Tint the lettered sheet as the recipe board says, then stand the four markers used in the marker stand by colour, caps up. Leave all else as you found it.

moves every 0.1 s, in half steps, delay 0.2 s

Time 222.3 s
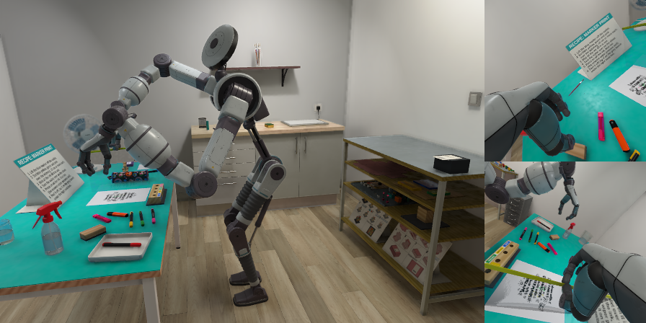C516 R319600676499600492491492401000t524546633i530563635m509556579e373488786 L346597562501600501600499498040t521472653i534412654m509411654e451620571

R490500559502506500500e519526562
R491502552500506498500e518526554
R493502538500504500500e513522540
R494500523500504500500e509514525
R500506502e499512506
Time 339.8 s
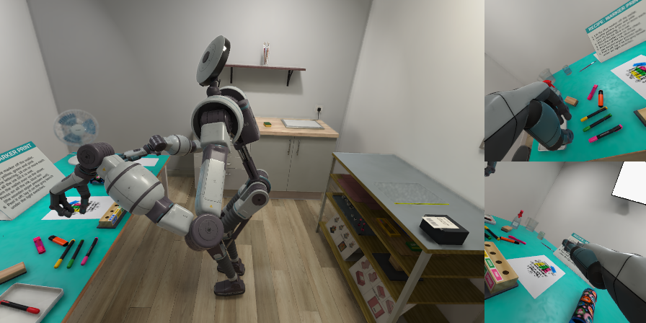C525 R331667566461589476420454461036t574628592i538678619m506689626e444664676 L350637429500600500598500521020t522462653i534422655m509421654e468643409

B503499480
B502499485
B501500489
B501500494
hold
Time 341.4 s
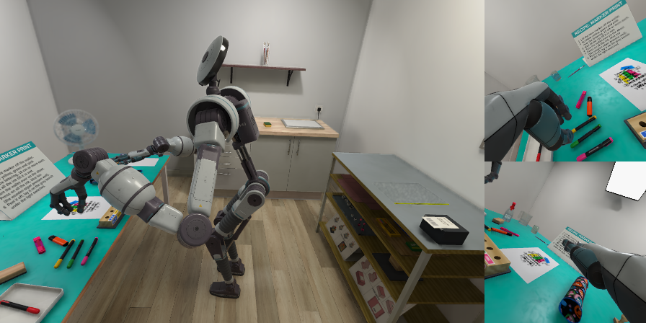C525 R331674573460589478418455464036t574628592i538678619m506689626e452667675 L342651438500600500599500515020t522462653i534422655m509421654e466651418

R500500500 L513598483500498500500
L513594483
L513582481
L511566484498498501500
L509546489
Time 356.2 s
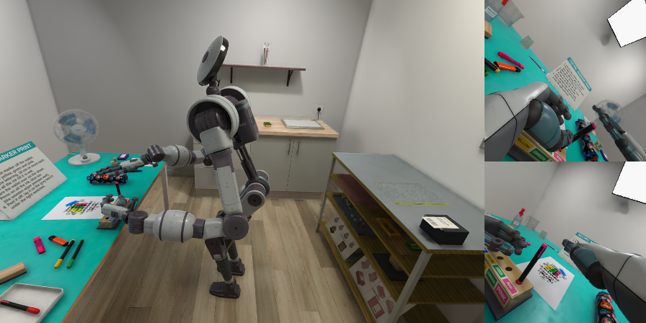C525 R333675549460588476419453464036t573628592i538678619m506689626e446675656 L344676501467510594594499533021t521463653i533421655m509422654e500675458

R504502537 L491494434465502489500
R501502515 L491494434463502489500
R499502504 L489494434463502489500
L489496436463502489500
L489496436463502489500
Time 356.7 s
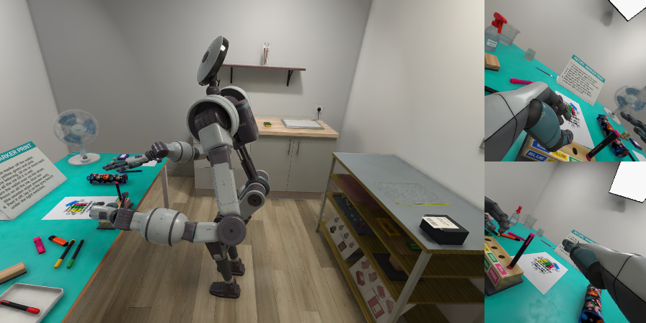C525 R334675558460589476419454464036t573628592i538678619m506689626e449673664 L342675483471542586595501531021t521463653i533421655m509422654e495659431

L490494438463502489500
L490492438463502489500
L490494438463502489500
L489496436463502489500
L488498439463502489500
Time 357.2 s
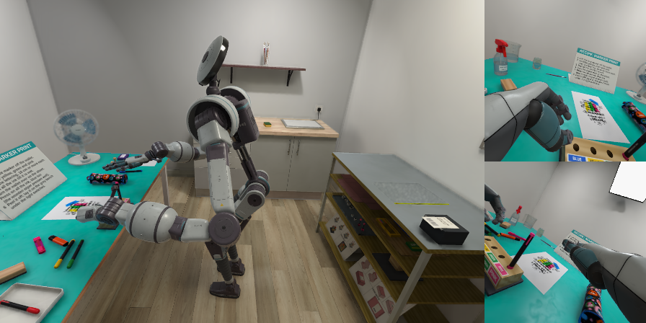C525 R334675558460589477419454464036t573628592i538678619m506689626e449673664 L340675466478571568596502529021t521463653i533421655m509422654e489645416

L489498441463502489500
L489502441463502489500
L491508440463502489500
L490514438463504489500
L490520438463502489500
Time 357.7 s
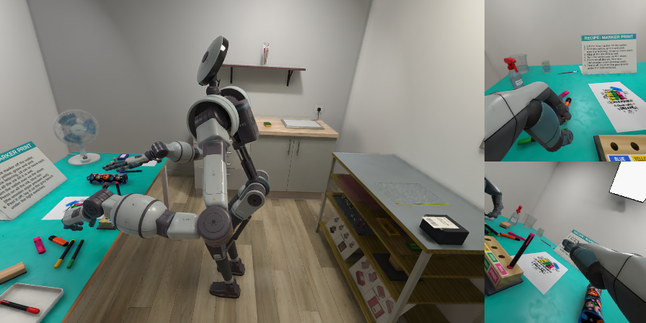C525 R334675558460589477419454464036t573628592i538678619m506689626e449673664 L337677449487590541596502526021t521463653i533421655m509422654e481633406

L489522441463502489500
L489522442465502489500
L489520447467502490500
L492518456472502492500
L494512470479502494500
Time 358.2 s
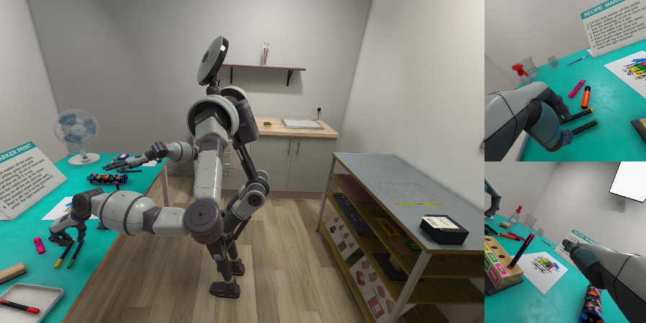C525 R334675558460589477419454464036t573628592i538678619m506689626e449673664 L334683431498600508597500523021t521463653i533421655m509422654e472624400

L498508482486500496500
L499504492
hold
L500500500
hold
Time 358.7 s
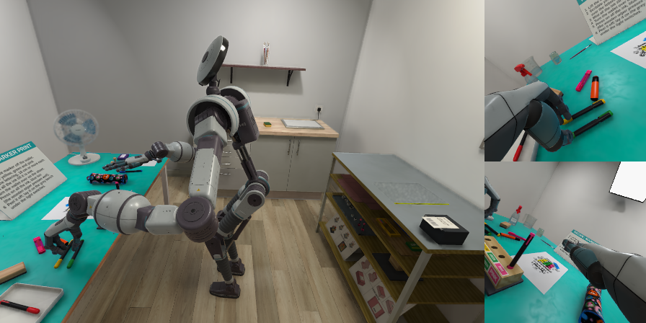C525 R334675558460589477419454464036t573628592i538678619m506689626e449673664 L334685427500600500597500523021t521463653i533421655m509422654e469621399

L499502503
L497508511
L495516523
L492528539
L490538552
L492540545
L495536529
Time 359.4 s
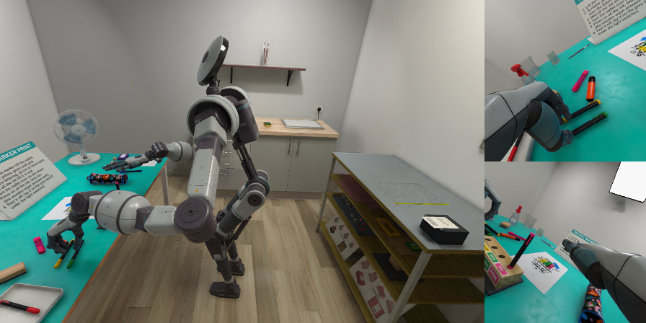C525 R334675558460589477419454464036t573628592i538678619m506689626e449673664 L333689433500600500597500523021t521463653i533421655m509422654e466624400

L498530513
L499522504
L500516500
L502512499
hold
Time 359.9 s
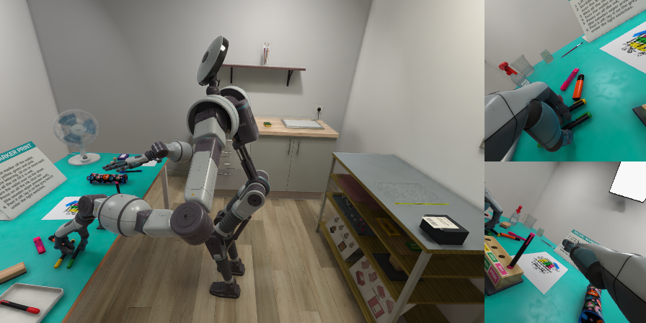C525 R334675558460589477419454464036t573628592i538678619m506689626e449673664 L332697438500600500597500523021t521463653i533421655m509422654e464629403

hold
Lt501499501i500501500
R500500500 Lm500499501
Li500503499m500501500
Lt500496500i500506500m500505500
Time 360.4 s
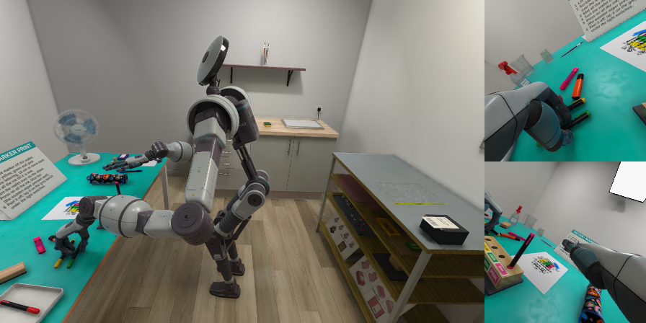C525 R334675558460589477419454464036t573628592i538678619m506689626e449673664 L332697438500600500597500523020t521462653i533422655m509422654e464629403

Lt500494500
L499506498t500493499i500505500m500505500
Lt501493499i500506500m500505500
Lt500493500i500506500m500505500
Lt501497499i500501499m500501499
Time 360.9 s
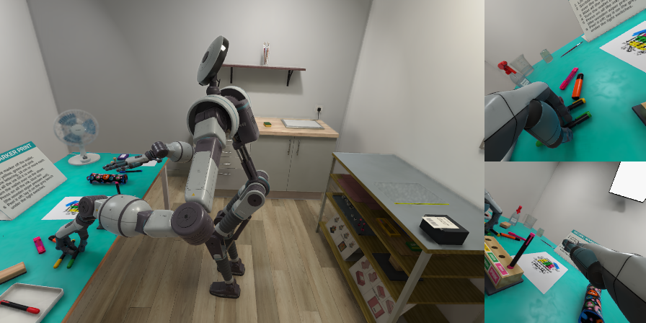C525 R334675558460589477419454464036t573628592i538678619m506689626e449673664 L332697438500600500597500523010t521458654i534429655m509428655e464629403

Lt501493497i499501498m500501498
Lt501489496i499503498m499503498
hold
hold
L500504500
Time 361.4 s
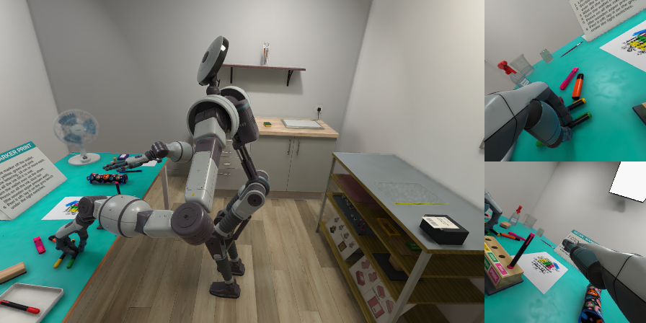C525 R334675558460589477419454464036t573628592i538678619m506689626e449673664 L332697438500600500597500523008t521457653i534429655m509428654e464629403

Li499505498
Lm500504498
hold
L500502500
L500500500
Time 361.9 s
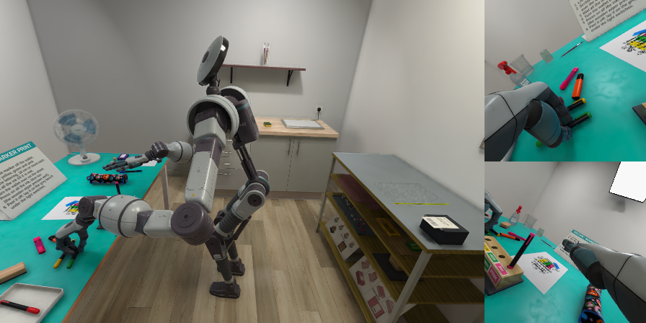C525 R334675558460589477419454464036t573628592i538678619m506689626e449673664 L332697438500600500597500523007t521457653i534429654m509429654e464629403

L500494500
L500486500
L500472500
L501460502
L501450510507498502500e503480491
L504446518514498504500
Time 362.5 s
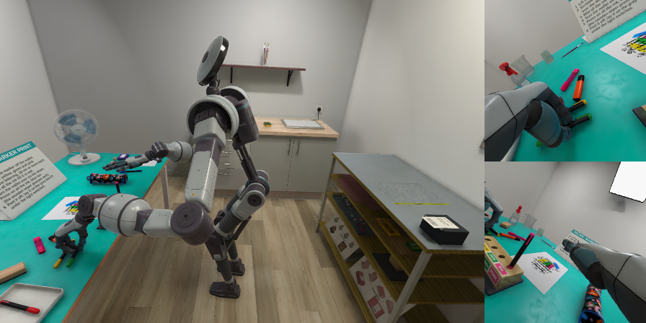C525 R334675558460589477419454464036t573628592i538678619m506689626e449673664 L332693438500600500597500523007t521457653i533429654m509429654e464627402

L506446530521500506500
L509452539528500508500
L509460546533498510500
L510466549537498511500
L511468551537498511500
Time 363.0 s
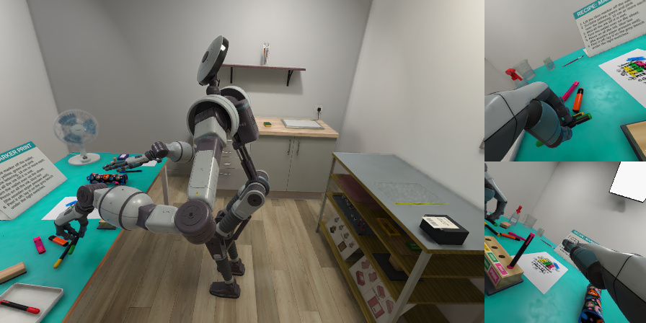C525 R334675558460589477419454464036t573628592i538678619m506689626e450673664 L333680446495598517597501524007t521457653i533429654m509429654e470628402

L511468551537498511500
L511470551537498511500
L509470552537498511500
L509470552537498511500
L509472552537498511500
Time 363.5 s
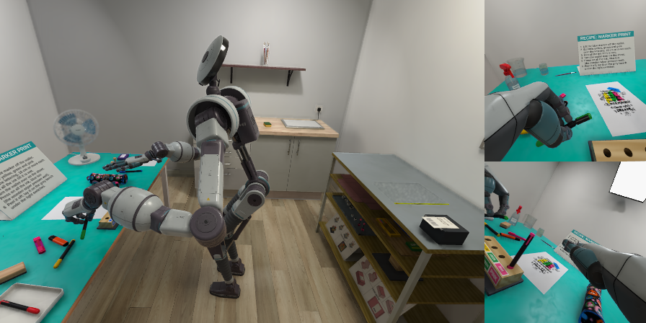C525 R334675558460589477419454464036t573628592i538678619m506689626e449673664 L335671461485586548596502527007t521457653i533429654m509429654e479638409

L511478553537498511500
L511482553538498513500
L509492554538498513500
L509502554537498511500
L509510554537498511500
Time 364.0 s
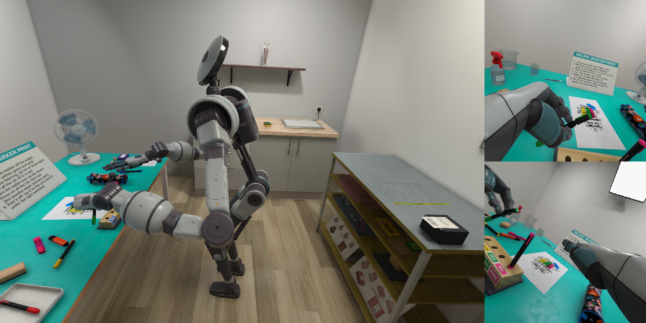C525 R334675558460589477419454464036t573628592i538678619m506689626e449673664 L338663477475561575595502530007t521457653i533429654m509429654e487650420

L509512554537498511500
L510514556537498511500
L510514556537498511500
L508516556537500511500
L508516556537500511500
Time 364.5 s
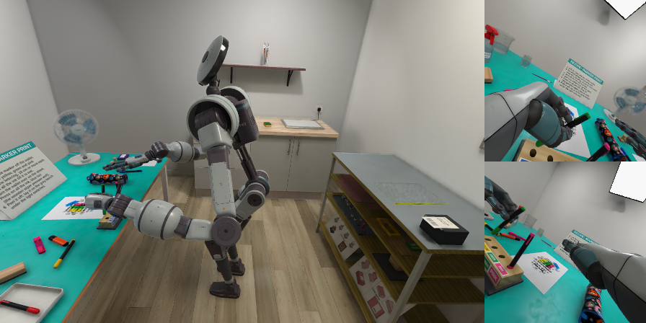C525 R334675558460589477419454464036t573628592i538678619m506689626e449673664 L340664491469534589595501532007t521457653i533429654m509429654e494663435

L506512551533498510500
L508510544528498510500
L506506532519498506500
L504506520512500504500
L501502508
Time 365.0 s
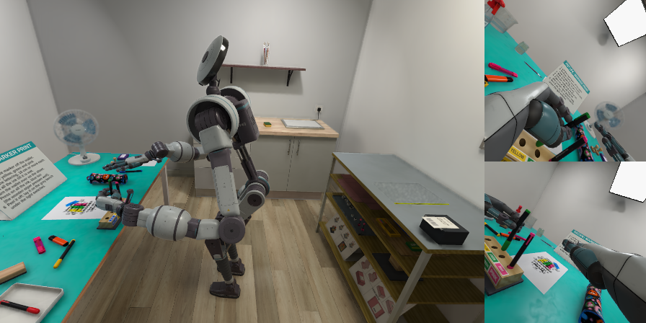C525 R334675558460589477419454464036t573628592i538678619m506689626e449673664 L342666504466504594594500534007t521457653i533429654m509429654e497676457

hold
hold
hold
L503500497501500497500
L504502494
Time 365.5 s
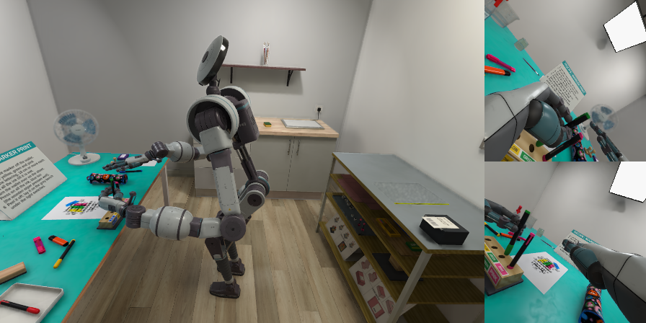C525 R334675558460589477419454464036t573628592i538678619m506689626e449673664 L342666506466500594594500534007t521457653i533429654m509429654e497677460

L506504494501500496500
L504504494
L503508497501500497500
L502514499
L500518500
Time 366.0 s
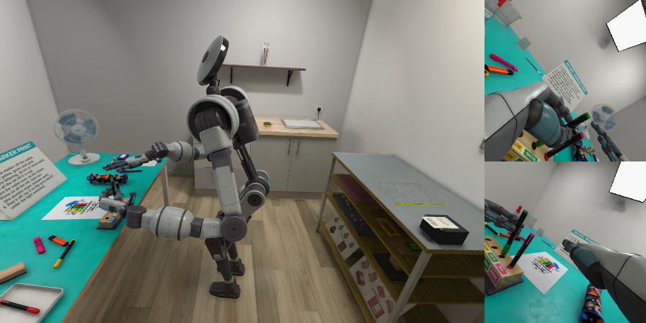C525 R334675558460589477419454464036t573628592i538678619m506689626e449673664 L343667504466500594594498534007t521457653i533429654m509429654e499676458

L500516500
L500512500
L500508500
hold
L500502500
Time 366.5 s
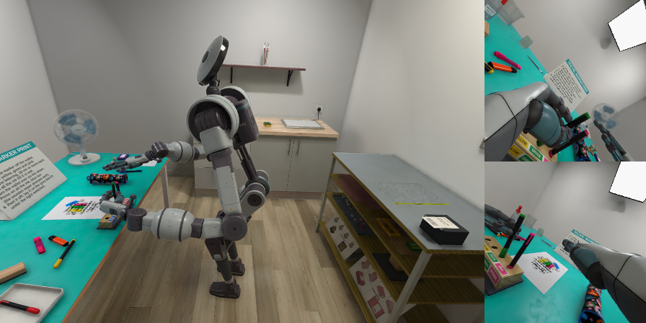C525 R334675558460589477419454464036t573628592i538678619m506689626e449673664 L343671504466500594594497534007t521457653i533429654m509429654e499677461

hold
hold
R499500485 L500504500
R498502467 L500506500
R496504438 L500512500
R496502413 L499518498
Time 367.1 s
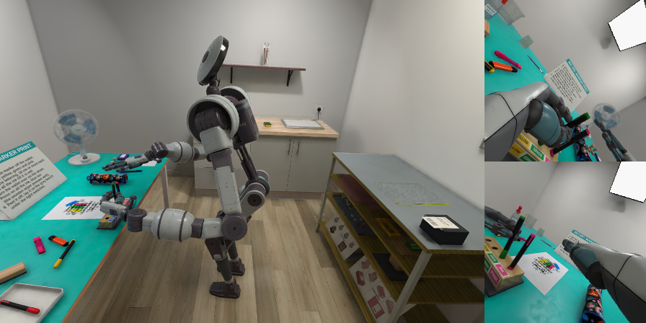C525 R334676555460589477419454464036t573628592i538678619m506689626e449674661 L343672504466500594594497534007t521457653i533430654m509428654e499678462

R495502394e467524408 L499522498
R495502388e468520403 L500520500
R493504389e472516402 L500514500
R495502390e476512401 L500508500
R495502390e478508402 L500506500
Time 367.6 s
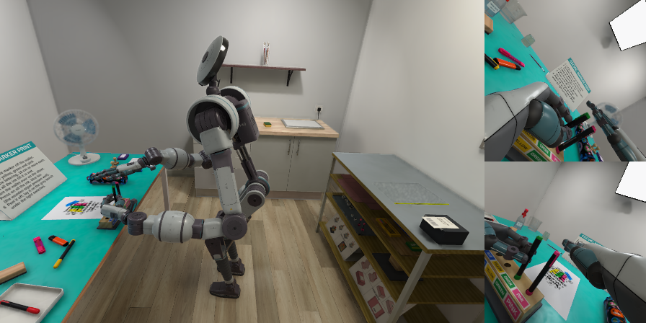C525 R332677529461589477419455464036t573628592i538678619m506689626e441679638 L343676504466500594594497534007t521457653i533429654m509429654e499679465

R495504390e481504403
R496506398e485500410
R496512413e492500425
R498520442e498500454
R499530471e492496490
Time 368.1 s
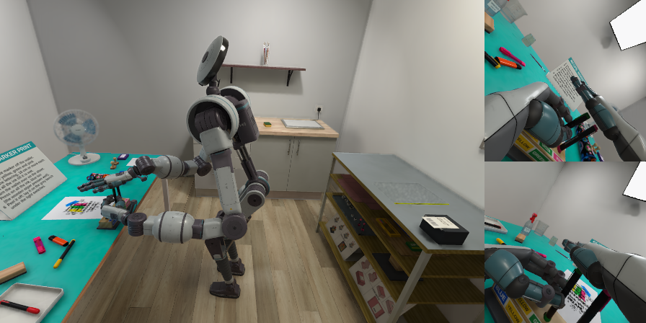C525 R331678501461589477419455464036t573628592i538678619m506689626e436680614 L343677504466500594594497534007t521457653i533429654m509429654e499679465

R499532492e488494515
R500528500e488494521
R501526502e497498516
R501526502
R501532502
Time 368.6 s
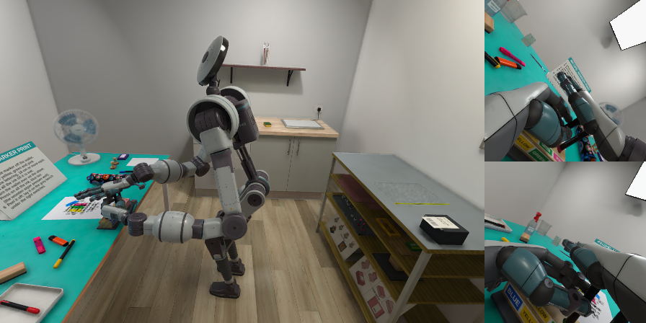C525 R331684498460589477419454464036t573628592i538678619m506689626e433679614 L343677504466500594594497534007t521457653i533430654m509429654e499679465

R499536503
R497540503
R497540503
R495540504
R494540506
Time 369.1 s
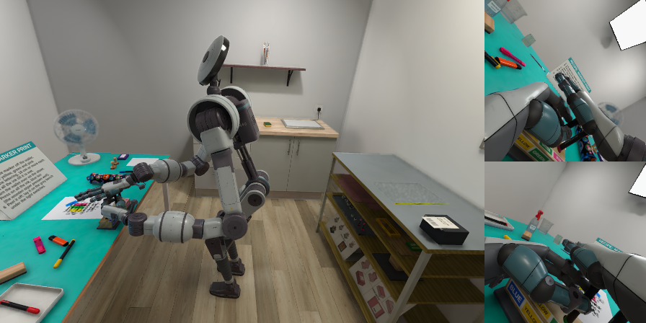C525 R331685498462590479418457462036t573628592i538678619m506689626e432678614 L343677504466500594594497534007t520456653i533429654m509428654e499679465

R493540504
R492540501
R492538496
R497538497
R500538500
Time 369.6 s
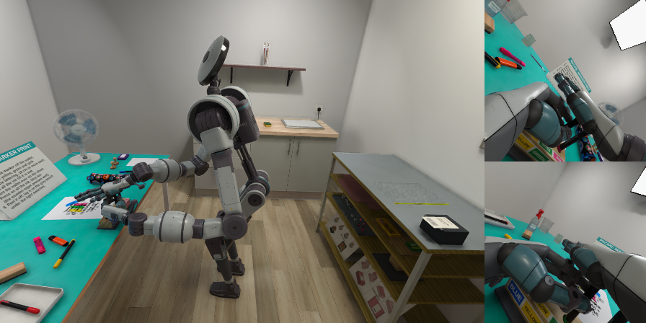C525 R331685498463591479418458462036t573628592i538678619m506689626e432678614 L343677504466500594594497534007t521456653i534429654m509428654e499679465

R499538504
R496540506
R493540504
R492538503
hold
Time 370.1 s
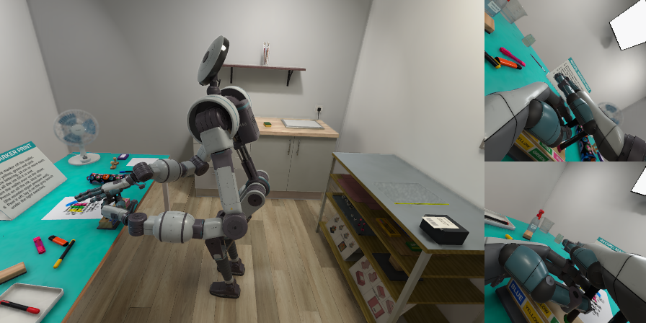C525 R331685498463591479418458462036t573628592i538678619m506689626e432678614 L343677504466500594594497534007t521456653i534429654m509428654e499679465

Lt502492498m500505498
hold
Lt502494499i499504499m500504499
R494532502 Lt500498500i500501500m500501500
R494524502 Lt500500499i500499500m499500500
R494506502 Lt500501500m500499500
R497488503 Li500499500
R497470511e502500514 L499500498t500501500i500499500m500499500
R502456525e496496527 L503500495t500503500i500497500m500497500
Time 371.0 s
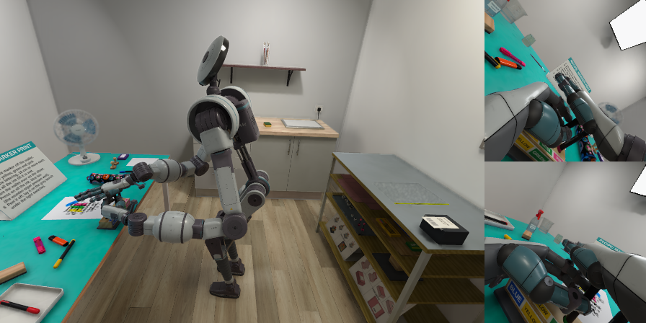C525 R331684498462590478418457463036t573628592i538678619m506689626e433679614 L343677504466500594594497534011t520458653i534427655m509427655e499679465

R504462551e501496546 L508498485t500504500i500496500m500496500
R508478575e511500566 L511498471i500496500
R509490596e518500587 L513496456497500499500t501502500m500498500
R510498608e524498597 L512496446493500498500
R510500613e528492603 L505494439486502496500
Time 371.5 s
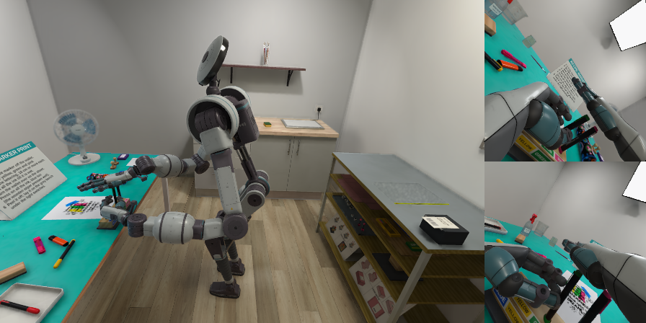C525 R332676510460589477419454464036t573628592i538678619m506689626e434678628 L344676500466500594594497534018t520461653i534423655m509423655e501678463

R512500612e531488601 L498494437479502494500
R510500600e528484592 L488492439470502493500
R507502586 L482496441463504491500
R505500559 L477494442461504490500
R504502537 L477494442461504490500
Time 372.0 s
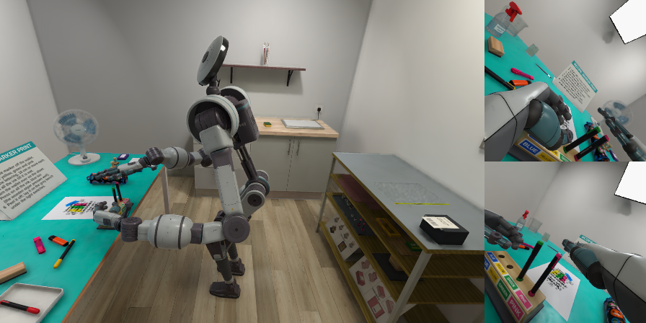C525 R335675540460588476419453464036t573628592i538678619m506689626e442675652 L344675483469523592595499532019t521462653i534422655m509422655e499667442

R501502516 L477494442461504490500
L477494442461502490500
L477496444461502490500
L478496446461504490500
L477494444461504490500
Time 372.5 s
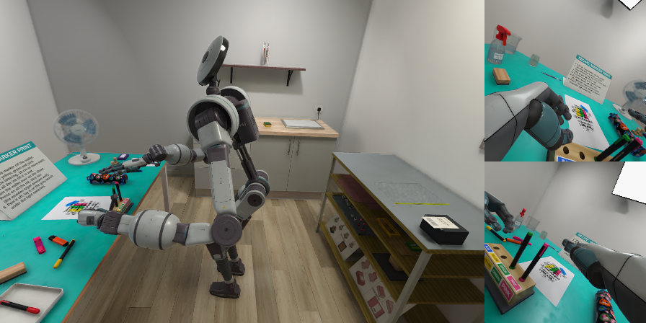C525 R335675545460589476419454464036t573628592i538678619m506689626e443674657 L338675469475553581596501529019t521462653i534422655m509422655e489648418

L477494444461502490500
L478496446461502490500
L477496449461504490500
L476500447461504490500
L476504447461504490500
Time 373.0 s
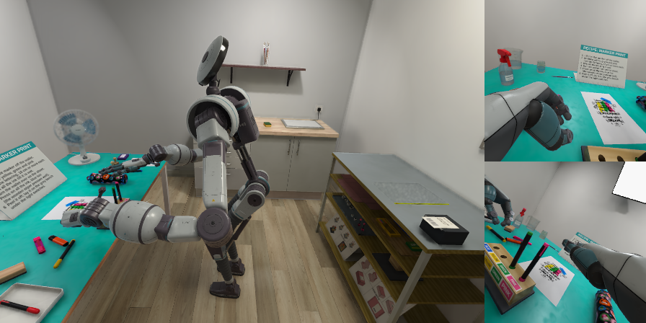C525 R335675545460589477419454464036t573628592i538678619m506689626e443674657 L333676454483579558597502525020t521462653i534422655m509422655e478633406

L479512448461504490500
L479518448459504490500
L477522449459504490500
L477524449461502490500
L478522453465502490500e452454482
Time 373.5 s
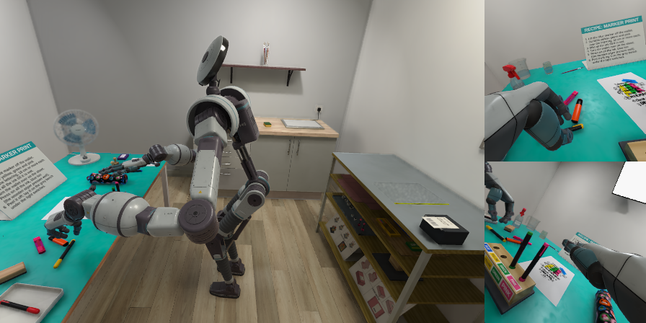C525 R335675545460589477419454464036t573628592i538678619m506689626e443674657 L327680437494597524598501520020t521462653i534422655m509422655e466621399

L483520461470502493500
L489514472477502495500
L494510483486502496500
L497502491
L499500496498500501500
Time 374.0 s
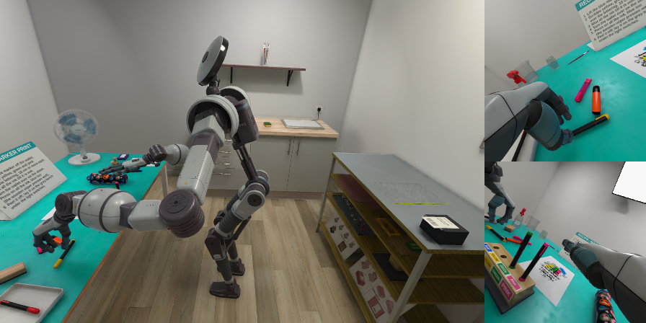C525 R335675545460589477419454464036t573628592i538678619m506689626e443674657 L323685427500600502598500518020t521462653i534422655m509422655e457612396

hold
hold
L500508513
L497518524
L495530542499502498500
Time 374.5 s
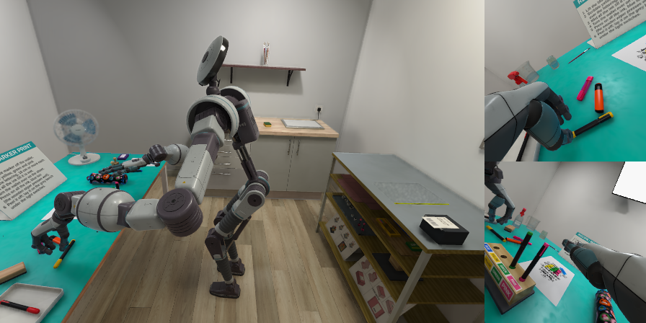C525 R335675545460589477419454464036t573628592i538678619m506689626e443674657 L322685427500600500598500518020t521462653i534422655m509422655e456612396

L492536551
L494540546500502500500
L497536530
L501530515501502502500
L501524504
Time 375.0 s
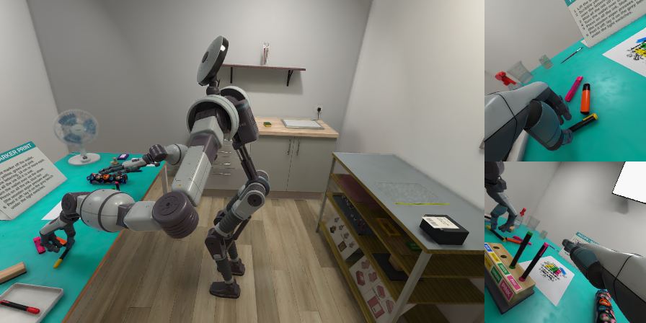C525 R335676545460589477419454464036t573628592i538678619m506689626e443674657 L321693437501600500599499517020t521462653i534422655m509422655e452619399

L500518500
L499510498
hold
L500504500
hold
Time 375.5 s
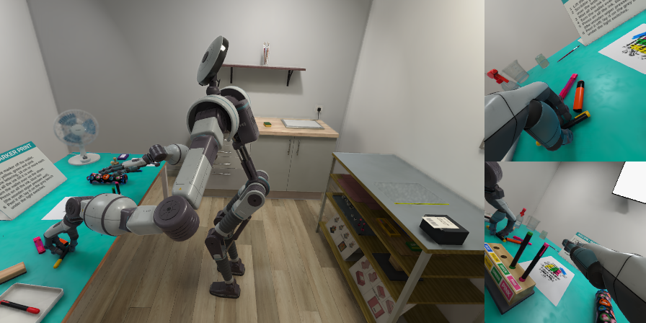C525 R335675545460589477419454464036t573628592i538678619m506689626e443674657 L321698438500600500599500516020t521462653i534422655m509422655e452621400

hold
L500506500
L500508500t501500500
hold
L500510500
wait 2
Lt501497500i500504500m500504500
L500508500t501495500i500505500m500506500
Li500505500
L499506498t501495500i500506500m500506500
